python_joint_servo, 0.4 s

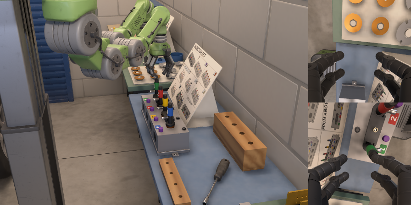R joints -56 46 28 37 123 144 -16, 408 293 193, -1 0 -100, -97 -26 1, 41, tips 19 -29 147, 18 28 144, -18 29 146, -18 -29 147. L joints 50 8 72 39 105 165 -120, 388 566 199, 1 0 -100, 100 9 1, 55, tips 18 36 147, 18 -36 146, -18 -36 147, -18 37 146. Torso joints 713. Base. Camera 131 -1096 682, 16 90 -41, 98 -18 -2
right.servo_j([-0.978, 0.804, 0.486, 0.640, 2.151, 2.516, -0.280])
right.gripper.move(0.041)
right.move_thumb(0.019, -0.029, 0.147)
right.move_index(0.018, 0.028, 0.144)
right.move_middle(-0.018, 0.029, 0.146)
right.move_ring(-0.018, -0.029, 0.147)
left.servo_j([0.876, 0.131, 1.260, 0.673, 1.841, 2.872, -2.093])
left.gripper.move(0.055)
left.move_thumb(0.018, 0.036, 0.147)
left.move_index(0.018, -0.036, 0.146)
left.move_middle(-0.018, -0.036, 0.147)
left.move_ring(-0.018, 0.037, 0.146)
torso.move(0.713)
base.move(0.000, 0.000, 0.000)

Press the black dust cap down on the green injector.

right.servo_j([-0.979, 0.783, 0.500, 0.656, 2.147, 2.515, -0.282])
right.gripper.move(0.030)
right.move_thumb(0.019, -0.024, 0.147)
right.move_index(0.018, 0.021, 0.146)
right.move_middle(-0.018, 0.025, 0.146)
right.move_ring(-0.018, -0.024, 0.147)
left.servo_j([0.876, 0.136, 1.260, 0.668, 1.839, 2.873, -2.094])
left.move_thumb(0.018, 0.036, 0.146)
left.move_ring(-0.018, 0.036, 0.147)
torso.move(0.712)
